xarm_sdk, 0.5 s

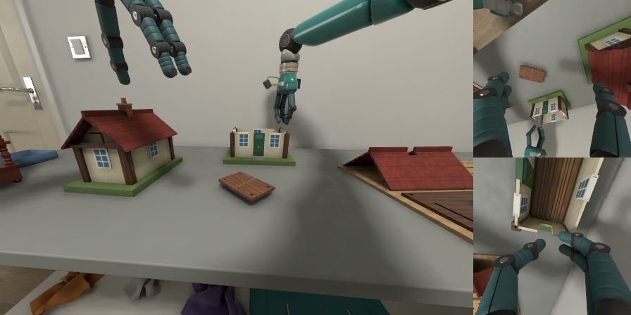R 447 -610 143, 2 -4 -100, 83 -56 3, 20, tips 0 -19 146, 12 18 147, -12 18 147. L 441 -160 238, 4 -25 -97, 99 17 0, 126, tips 0 75 145, 12 -74 147, -12 -74 147. Base. Head -46 18. Camera 160 -67 187, 66 -68 -31, -72 -70 0
right.set_servo_cartesian([447.2, -610.3, 142.6, 178.0, 1.1, 55.9])
right.set_gripper_position(135)
right.move_thumb(0.0, -18.9, 145.6)
right.move_index(11.5, 18.1, 146.8)
right.move_middle(-11.5, 18.3, 146.8)
left.set_servo_cartesian([440.9, -160.0, 238.1, 179.8, 14.7, 99.5])
left.set_gripper_position(850)
left.move_thumb(0.0, 75.1, 145.4)
left.move_index(11.5, -74.0, 146.6)
left.move_middle(-11.5, -74.0, 146.6)
base.move(0.0, 0.0, 0.0)
head.move(-45.8, 18.0)

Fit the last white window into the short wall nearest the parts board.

right.set_servo_cartesian([453.2, -654.7, 143.4, 177.7, 1.0, 66.7])
right.set_gripper_position(134)
right.move_thumb(0.0, -18.1, 145.6)
right.move_index(11.5, 17.3, 146.8)
right.move_middle(-11.5, 17.6, 146.7)
left.set_servo_cartesian([440.8, -159.7, 238.5, 179.8, 14.7, 99.5])
